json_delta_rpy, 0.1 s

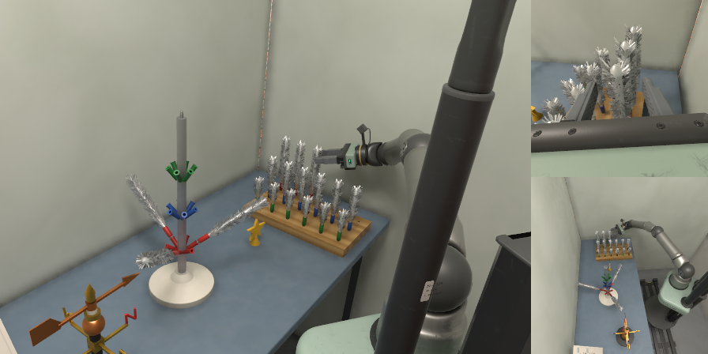R 799 -164 179, 60 75 -26, 78 -63 0, 58. Base. Camera -441 520 787, 83 -33 -45, -33 -94 8

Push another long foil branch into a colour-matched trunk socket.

{"arm": {"position": {"x": 5.3, "y": 6.4, "z": -2.5}}}
